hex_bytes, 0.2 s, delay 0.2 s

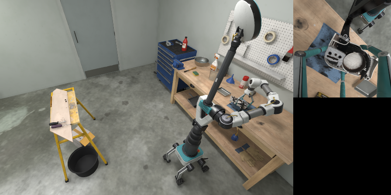R 1070 1153 1209, 0 100 0, -62 0 79, 116, tips 0 -61 199, 61 38 199, -51 32 199. Base. Camera 1309, 0 66 75, 100 0 0

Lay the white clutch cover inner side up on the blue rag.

8008008008008008006CC8008008008008008008008008008267FF800
